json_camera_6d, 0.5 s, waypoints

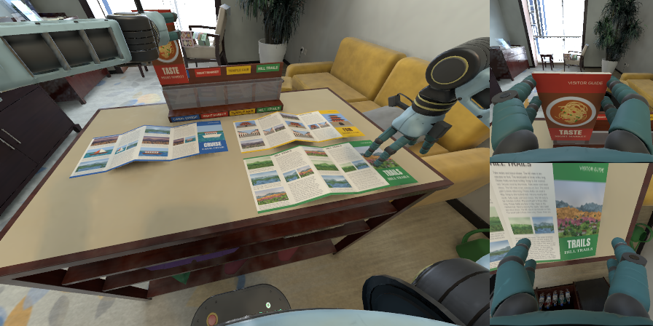R 418 -32 452, 17 64 75, 97 -26 1, 112, tips 19 -66 131, 19 66 131, -19 66 131, -19 -66 131. L -251 -389 461, -20 -69 69, 98 -15 13, 93, tips 19 55 131, 19 -54 131, -19 -55 131, -19 55 131. Base. Camera 1194, 0 -68 -73
{"right": {"position": [0.418, -0.032, 0.452], "rotation": [-0.200, -0.720, 0.665, 0.965, -0.261, 0.007], "gripper": 0.112, "thumb": [0.019, -0.066, 0.131], "index": [0.019, 0.066, 0.131], "middle": [-0.019, 0.066, 0.131], "ring": [-0.019, -0.066, 0.131]}, "left": {"position": [-0.251, -0.389, 0.461], "rotation": [-0.009, -0.704, -0.710, 0.980, -0.147, 0.133], "gripper": 0.093, "thumb": [0.019, 0.055, 0.131], "index": [0.019, -0.054, 0.131], "middle": [-0.019, -0.055, 0.131], "ring": [-0.019, 0.055, 0.131]}, "base": [0.000, 0.000, 0.000]}

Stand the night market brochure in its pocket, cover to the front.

{"right": {"position": [0.417, -0.032, 0.451], "rotation": [-0.200, -0.720, 0.665, 0.965, -0.262, 0.007], "gripper": 0.112, "thumb": [0.019, -0.066, 0.131], "index": [0.019, 0.066, 0.131], "middle": [-0.019, 0.066, 0.131], "ring": [-0.019, -0.066, 0.132]}, "left": {"position": [-0.251, -0.389, 0.461], "rotation": [-0.010, -0.704, -0.710, 0.980, -0.148, 0.133], "gripper": 0.078, "thumb": [0.019, 0.041, 0.133], "index": [0.019, -0.033, 0.133], "middle": [-0.019, -0.032, 0.133], "ring": [-0.019, 0.034, 0.133]}, "base": [0.003, -0.112, -0.001]}
